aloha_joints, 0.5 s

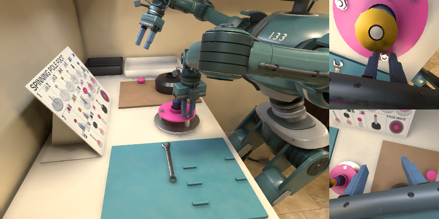R joints 126 72 -107 112 -81 74 15, 474 -303 273, 46 21 -86, 43 -90 1, 66. L joints 102 6 -107 108 -84 72 20, 329 -44 73, 1 0 -100, -98 -18 -1, 21. Torso joints 363. Base. Camera 517 580 477, -14 -85 -52, -99 16 0
[1.774, 0.097, -1.872, 1.883, -1.462, 1.248, 0.346, 0.19, 2.207, 1.263, -1.859, 1.956, -1.416, 1.287, 0.261, 0.60, 0.363, 0.000, 0.000, 0.000]

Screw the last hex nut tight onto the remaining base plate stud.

[1.832, 0.075, -1.926, 1.879, -1.410, 1.189, 1.526, 0.19, 2.206, 1.264, -1.860, 1.957, -1.417, 1.286, 0.261, 0.60, 0.364, 0.000, 0.000, 0.000]
